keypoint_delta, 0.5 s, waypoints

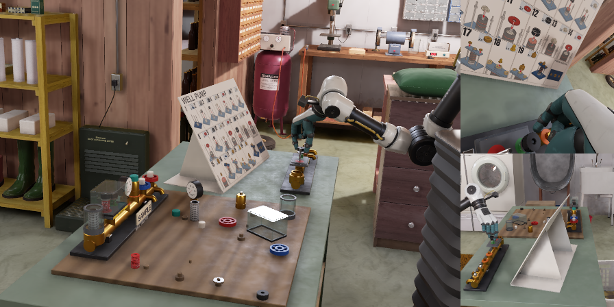R 246 490 1785, 0 100 -1, -56 1 83, 17, tips 14 25 124, 15 69 126, 7 43 69, -10 42 60, -22 40 54. Base. Camera 1482, 1 28 96, 100 -4 0

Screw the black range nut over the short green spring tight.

R501500500512499532490500468t501501500i500500500m500501505r500499504l500499504 B500500500
